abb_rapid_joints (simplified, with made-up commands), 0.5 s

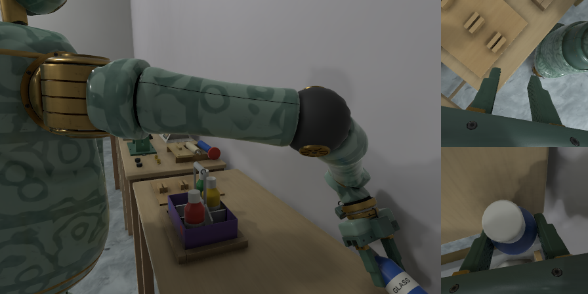R joints 91 57 -122 68 -135 89 -66, 453 -596 50, -17 -53 -83, 88 -45 11, 50. L joints 113 62 -107 110 -88 83 -72, 438 234 245, -1 -41 -91, -100 0 1, 36. Torso joints 375. Base. Camera -126 -624 438, 75 61 -26, 63 -78 1
T_ROB_R: MoveAbsJ [90.9,57.2,-121.6,68.0,-135.2,89.1,-66.1], v10, fine, tool0;
T_ROB_R: g_MoveTo 50.0;
T_ROB_L: MoveAbsJ [112.9,62.4,-106.9,109.5,-88.5,82.5,-71.7], v10, fine, tool0;
T_ROB_L: g_MoveTo 36.2;
Set_torso [375.4];
Set_base [0.0,0.0,0.0];

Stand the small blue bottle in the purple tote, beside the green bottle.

T_ROB_R: MoveAbsJ [95.2,70.0,-113.0,80.2,-124.0,84.0,-70.0], v150, fine, tool0;
T_ROB_R: g_MoveTo 47.0;
T_ROB_L: MoveAbsJ [112.9,62.5,-106.9,109.5,-88.5,82.5,-71.7], v10, fine, tool0;
Set_base [0.0,0.1,0.0];
